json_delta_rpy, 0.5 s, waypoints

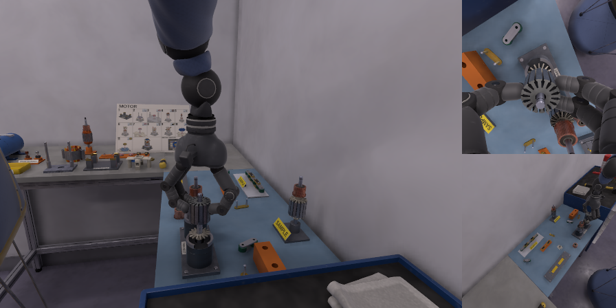R 555 -232 140, 0 0 -100, -70 72 0, 38, tips 0 -30 158, 15 30 160, -15 30 160. Base. Camera 373 -699 417, 46 84 -28, 88 -47 4

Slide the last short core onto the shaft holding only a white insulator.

{"arm": {"position": {"x": -0.8, "y": 0.0, "z": -8.4}, "rotation": {"roll": 0.1, "pitch": -0.1, "yaw": 0.0}, "grip": 0.15, "thumb": {"thumb_x": 0.0, "thumb_y": 23.7, "thumb_z": -11.3}, "index": {"index_x": 0.0, "index_y": -20.4, "index_z": -9.4}, "middle": {"middle_x": 0.0, "middle_y": -20.4, "middle_z": -9.4}}, "base": {"forward": 0.1, "left": 0.0, "turn_left": 0.0}}
